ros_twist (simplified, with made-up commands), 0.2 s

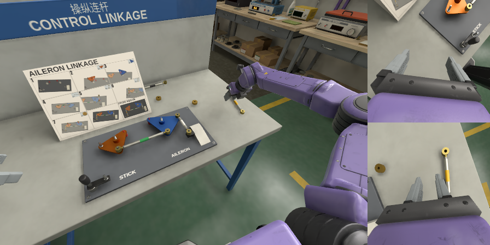R 649 -477 67, 50 -4 -86, -9 -100 0, 34. L 491 367 149, 32 -42 -85, -79 -61 0, 94. Base. Head -20 46. Camera 125 -28 543, 65 -24 -72, -34 -94 0

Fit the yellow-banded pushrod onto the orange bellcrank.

right_twist: {linear: {x: -0.045, y: -0.139, z: -0.011}, angular: {x: -0.03, y: -0.06, z: -0.15}}
right_gripper: {position: 0.034}
left_twist: {linear: {x: 0.000, y: 0.000, z: 0.000}, angular: {x: 0.00, y: 0.00, z: 0.00}}
left_gripper: {position: 0.094}
cmd_vel: {linear: {x: 0.000, y: 0.000}, angular: {z: 0.00}}
head: {pan: 0.00, tilt: 0.00}
